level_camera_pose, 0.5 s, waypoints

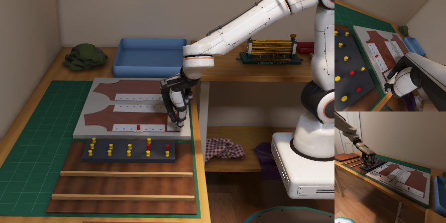R 39 703 1316, 12 99 2, -49 3 87, 6, tips 21 47 177, 22 86 178, 9 62 106, -14 57 94, -31 55 84. Base. Camera 785, 0 46 89, 100 -1 0
R510676579512599502451503587006t500500500i500500500m500500500r500500500l500500500 B500500500

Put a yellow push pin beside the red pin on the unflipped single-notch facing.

R500674573510598519412500548006l501499500
